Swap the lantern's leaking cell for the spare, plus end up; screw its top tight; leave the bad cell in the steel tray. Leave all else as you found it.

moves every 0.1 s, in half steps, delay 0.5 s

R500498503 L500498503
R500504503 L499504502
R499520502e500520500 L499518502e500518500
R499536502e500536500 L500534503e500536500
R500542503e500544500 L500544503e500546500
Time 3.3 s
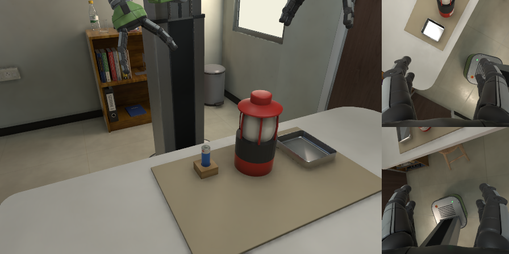C531 R468551431542588475411534470126t518426647i518574647m482574647r482426647e482510510 L575527422481594471422504562126t518574647i518426647m482426647r482574647e564508502

R500540503e500544500 L500540503e500542500
R499530502e498536499 L499530502e501534498
L499514502
hold
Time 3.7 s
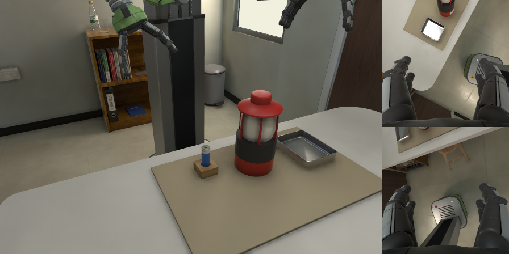C531 R468554431542588476411534470126t518426647i518574647m482574647r482426647e482512510 L575530422481594471422504563126t518574647i518426647m482426647r482574647e564509502

hold
hold
hold
L500498503 B501499499
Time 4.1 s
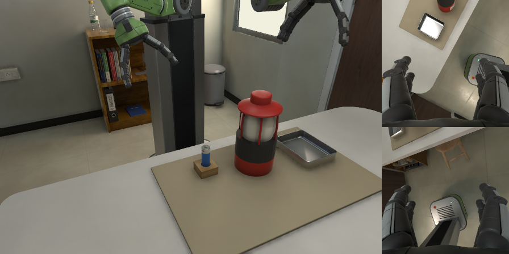C531 R468562431542588476411534470126t518426647i518574647m482574647r482426647e482521510 L575538422481594471422504562126t518574647i518426647m482426647r482574647e564518502

B505493492
B512481478
B519467463
B525457452
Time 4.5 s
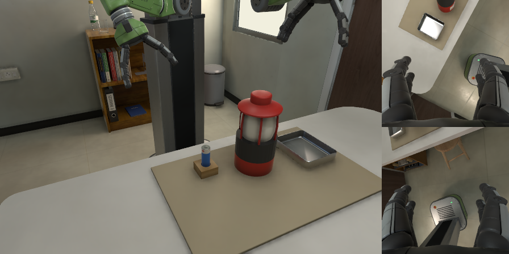C531 R468561431542588476411534470126t518426647i518574647m482574647r482426647e482521510 L575538422481594471422504563126t518574647i518426647m482426647r482574647e564519502

B528452447
R495504493 B528452447
B525457452
B519467463
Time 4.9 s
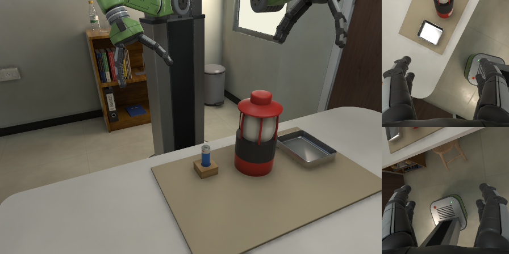C531 R463560428540588473410533473126t518426647i518574647m482574647r482426647e480521507 L569537415480594471425504566126t518574647i518426647m482426647r482574647e562519496

B511481477
hold
hold
hold
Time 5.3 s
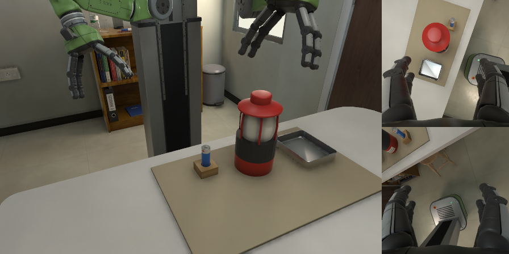C531 R436562410536588468407534488126t518426647i518574647m482574647r482426647e467521489 L539539380476594476436503577126t518574647i518426647m482426647r482574647e546519466

hold
hold
hold
hold
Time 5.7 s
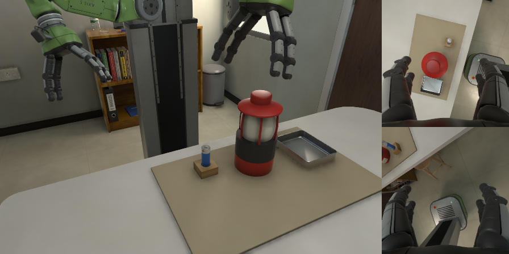C531 R425562407535587466406534493126t518426647i518574647m482574647r482426647e460520481 L526538371475594477440504580126t518574647i518426647m482426647r482574647e537519453

hold
hold
hold
R500500497t500504500i500496500m500496500r500504500 L509504502497506495500t500495500i500505500m500505500r500495500
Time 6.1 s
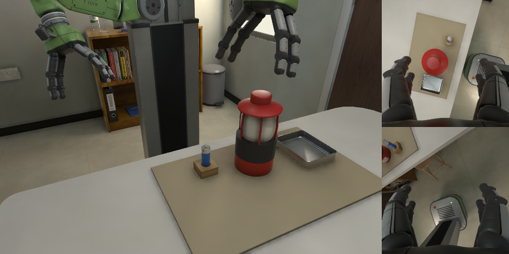C531 R427561408534588466406534493126t518426647i518574647m482574647r482426647e460521481 L528538372475594477440503580126t518574647i518426647m482426647r482574647e537519453

R497502488501498498500t500510500i500490500m500490500r500510500 L517510498496512486500t500490500i500510500m500510500r500490500
R495504478502496497500t500512500i500488500m500488500r500512500 L531518497493522477500t500488500i500512500m500512500r500488500
R493506471502494497500t500510500i500489500m500489500r500511500 L544526497491530470500t500497501i500505502m500505502r500495502
R492508463501492496500t500507500i500489500m500489500r500511500 L557532497488538460500t500488502i500520503m500520503r500480503
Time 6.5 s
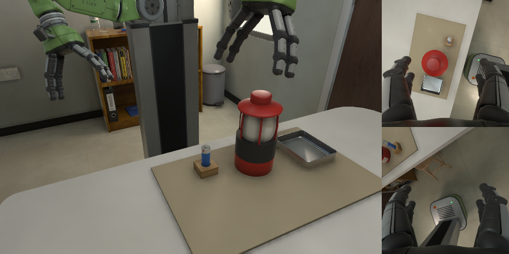C531 R426561408534588466406534493126t518426647i518574647m482574647r482426647e460521481 L527538372475594477440504580126t518574647i518426647m482426647r482574647e537519453

R493508454501490496500t500505500i500489500m500489500r500511500 L565534498489544453500t500501499i500502499m500502499r500498499
R494508444504488495500t500505500i500489500m500489500r500511500 L568534501492548450500t500500499i500499498m500499498r500501498
R497508436505488494500t500506500i500489500m500489500r500511500 L569532504494548447500t500503499i500497498m500497498r500503498
R503506433502486494500t500507500i500489500m500489500r500511500 L568532508497548446500t500487501i500518500m500518500r500482500
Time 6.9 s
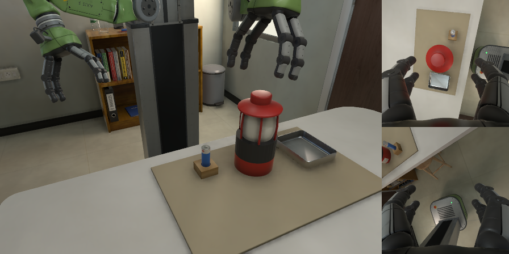C531 R426562404536588468407535491110t518437647i518563647m482563647r482437647e457521479 L533541372484596476451514586110t518563647i518437647m482437647r482563647e537519453

R507504434502486494500t500508500i500489500m500489500r500511500 L567530510500548446500t500499500i500498500m500498500r500502500
R516500436502486494500t500509500i500489500m500489500r500511500 L566526514505546445500t500502499i500494499m500494499r500506499
R525496440502486497500t500509500i500490500m500490500r500510500 L563524517508546445500
R534492445502484497500t500509500i500495500m500495500r500505500e478498447 L559524522509546443500
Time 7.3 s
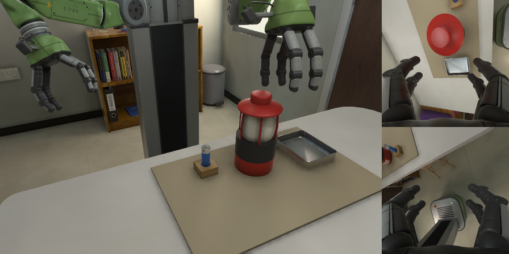C531 R425564393542587474409539485090t518444647i518550647m482550647r482450647e447523471 L547549371507595471490530595105t518562647i518441647m482441647r482559647e537522457

R540488450501486498500t500509500i500496500m500496500r500504500 L557522525511544442500
R548484456501486498500t500500499i500497499m500497499r500503499 L552520528515542440500
R554482461500488500500t500507499i500486497m500486497r500514497 L546516529516542441500
R558480469499488502500t500503500i500499500m500499500r500501500 L539516531518540443500
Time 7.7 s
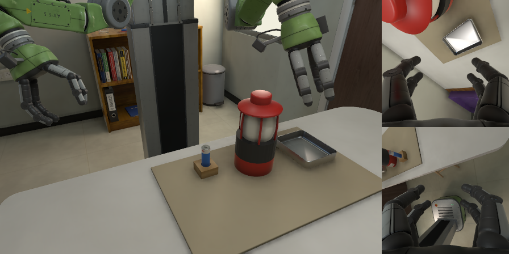C531 R427565379549585481413544477067t518454647i518537647m482537647r482463647e438522457 L562555373532588466534523591101t518560647i518442647m482442647r482558647e536527465

R561478475499490502500t500505500 L534512535519540441500
R563478482499490502500t500503500 L527510534521542442500
R565476486498492503500t500502500 L519508533521542442500
R567476490499492504500 L511504532519540441500
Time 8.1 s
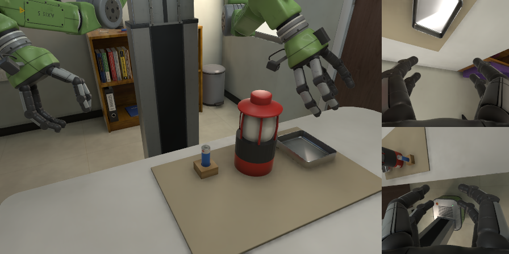C531 R435564369551585488417546469054t518463647i518533647m482533647r482467647e434521447 L573559377552576460563497577105t518561647i518440646m482439646r482560646e535534475

R569476494499492504500i500501500m500501500r500499500 L502502532520542439500
R569476497498494506500e519500492 L492502529522542441500e498502544
R568478498498496506500 L484500526521542442500e496496566
R570478499498496506500 L475500521519544444500
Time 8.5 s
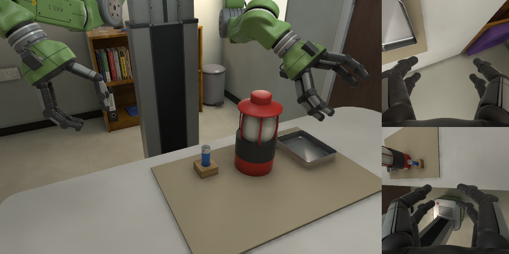C531 R450559363550586493419544461048t518467646i518531647m482531647r482469647e436519441 L581561383568554450574452548105t518561647i518439646m482439646r482561646e534538489

R568478501498496506500 L469500519519544444500
R570478502498496509500 L462500516519544444500
R572480503498496509500 L456502511519544444500
R572480506498496509500 L451502507518544445500
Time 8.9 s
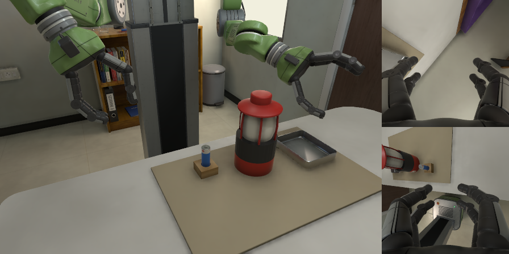C531 R464554361547588494419540457048t518468647i518532647m482532647r482468647e440518440 L581561389569534437555418516105t518561647i518439646m482439646r482561646e533540504

R569482507498498509500 L446504503518544445500
R569482507497498510500e528494487 L444506499515544446500
R571482508497498510500e532494485 L443508498515544446500
R571484508497498510500e535492485 L444510493514544444500
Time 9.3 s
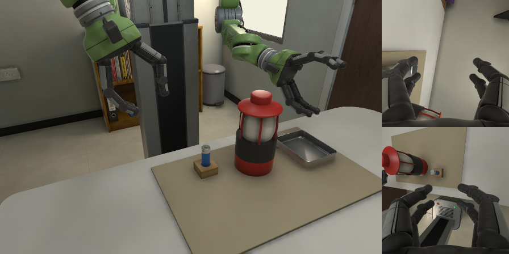C531 R479550361541591494418534454048t518468647i518532647m482532647r482468647e445516438 L573561392556519420517402489105t518561647i518439646m482439646r482561646e532539517

R571486508497498510500 L443512491515544443500
R572488509497500513500 L446516487515542443500
R572486509497500513500 L450516486513542442500
R569490509497500513500 L456520485513544442500
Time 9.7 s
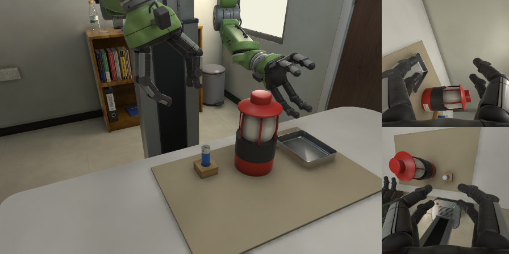C531 R492547362535593494417528452048t518468647i518532647m482532647r482468647e451514436 L562562391538512408477405478105t518561647i518439646m482439646r482561646e531538524

R568492508497502513500 L463522483512544440500
R563492507497502513500 L471528482512544440500
R556494507498500512500 L478530483512542440500
R546496506498500509500 L486528486511538448500
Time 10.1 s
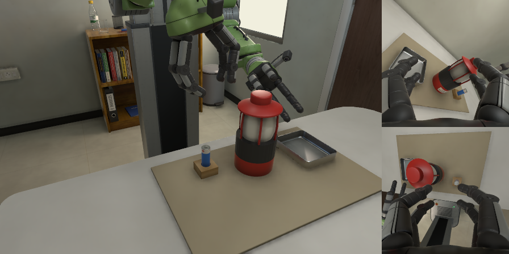C531 R510544363525596492415518451048t518468647i518532647m482532647r482468647e459511433 L548565389509514401430431484105t518561647i518439646m482439646r482561646e529538525

R535496505497500507500 L489524491509532456500
R523498506498502506500 L494518495508522468500
R515496504 L495512496505514478500
R507498503
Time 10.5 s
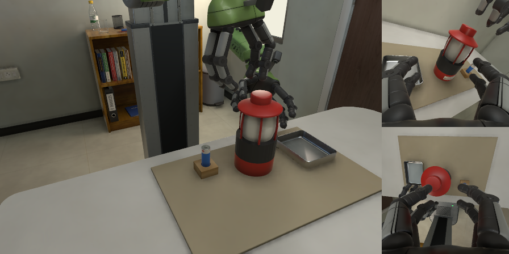C531 R523543365515598491413509452048t518468647i518532647m482532647r482468647e469506429 L540572385486524404405470506105t518561647i518439646m482439646r482561646e529539519

R502498501500500500500 L499500502501502498500
hold
L500498500500500500500
hold
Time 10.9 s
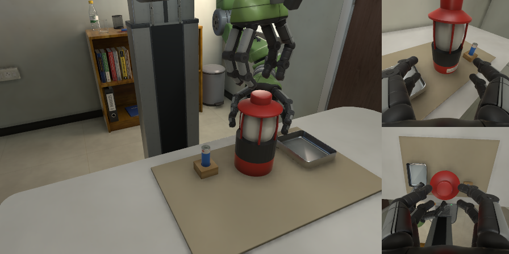C531 R530543365510599490412504452048t518468647i518532647m482532647r482468647e475503428 L537577383476535409403496524105t518561647i518439646m482439646r482561646e530540513

hold
R498498503
R495498503 L496496502
hold
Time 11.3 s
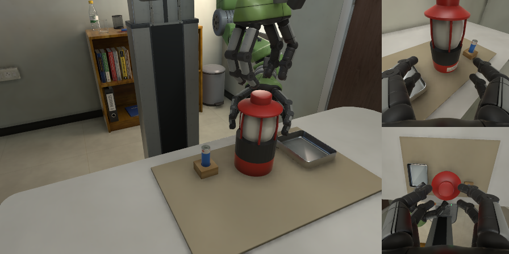C531 R531543365509599490412503452048t518468647i518532647m482532647r482468647e476502427 L537578383475537411404500527105t518561647i518439646m482439646r482561646e531540512

hold
hold
R500502500502502501500t500505500i500495500m500495500r500505500 L496502492497500500500t500498500i500502500m500502500r500498500
R501506498505506504500t500507499i500489498m500489498r500511498 L495504481494500501500t500490501i500513502m500513502r500487502
R504512495509512507500t500502500i500498500m500498500r500502500 L492506465492500501500t500497500i500503500m500502500r500498500
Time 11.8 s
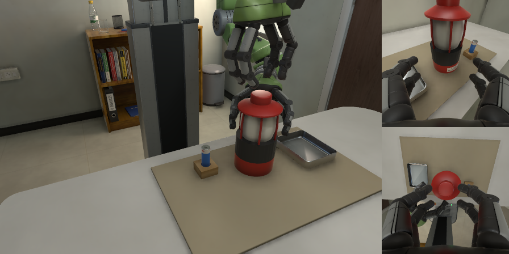C531 R531543366509599490412503452048t518468647i518532647m482532647r482468647e476502428 L537578383475537411404500527105t518561647i518439646m482439646r482561646e531540512

R503516493511514509500t500504500i500494499m500494499r500506499 L487512456490500502500t500494501i500509501m500509501r500491501
R502522494511514509500t500500501i500502501m500502501r500498501 L485514452490500502500t500486500i500521499m500521499r500479499
R501524496509512507500 L487516456492500504500t500502500i500500499m500501500r500499500
R501520498505508504500t500499500 L487514462493500502500t500505499i500492499m500492499r500508499
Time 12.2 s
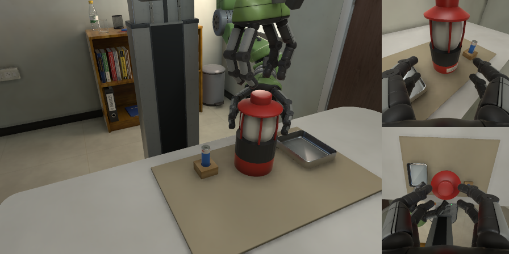C531 R531543366509599490412503453046t518469647i518531647m482531647r482469647e476502427 L537578382475537410404500527105t518561646i518440646m482440646r482560646e531540511

R499516502502504501500 L488514467t500510499i500485499
R498512503 L489508476497500500500t500503499i500492499
R498508503 L494504485i500497500
L498502493
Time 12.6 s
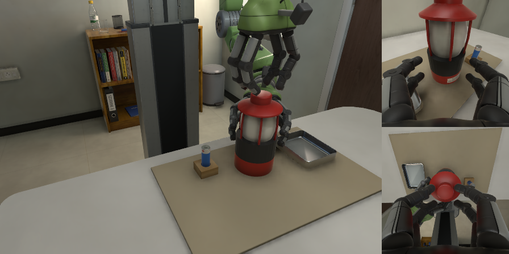C531 R532547364502600497408501461035t518474647i518525646m482525646r482475646e480498423 L535580373475530408404500527083t518551647i518452648m482451648r482549648e533540503

R499500502
L499500502
Li500501500
Rt500503500i500497500m500497500r500503500 Lt500495500i500503500m500503500r500497500
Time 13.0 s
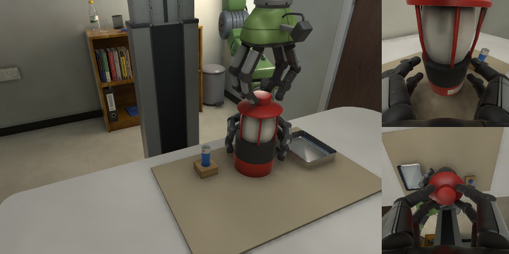C531 R532551364500600500406500465037t518473647i518527647m482527647r482473647e481498422 L533583366474527407404500527096t518556647i518445647m482445647r482555647e535540495

R499498502t500508500i500491500m500491500r500509500 Lt500490500i500508500m500508500r500492500
Rt500512500i500487500m500487500r500513500 L499498502498498499500t500488500i500512500m500512500r500488500
Rt500503500i500495499m500495499r500505499 Li500512500m500512500r500488500
Rt500509496i500485494m500485494r500515494 L499498502500500500500t500507500i500512500m500512500r500488500
Rt500517491i500474486m500476487r500524487 Lt500500501i500508500m500509500r500491500
